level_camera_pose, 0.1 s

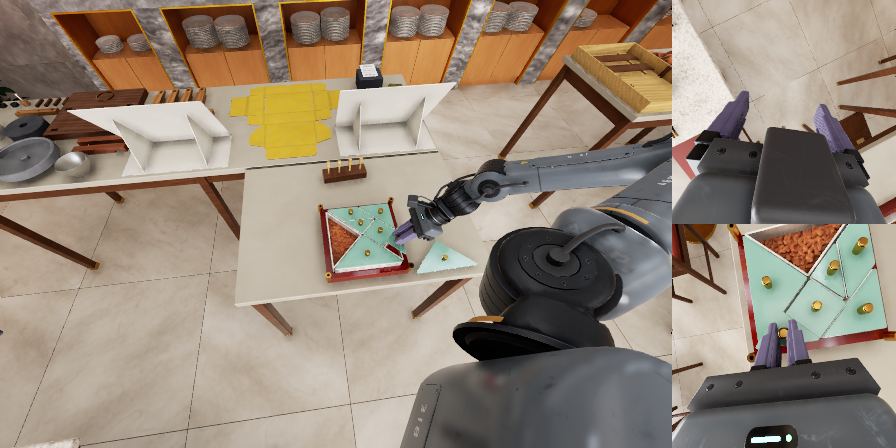R 187 660 360, -56 83 -6, -12 0 99, 14. L -647 489 29, -44 87 24, 48 0 88, 94. Base. Head -61 58. Camera 773, 0 85 52, 100 0 0
R547665340444583494488500599014 L338622257456587524548500588094 B500500500 E500500

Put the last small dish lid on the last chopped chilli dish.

R547669340445583494488500599000
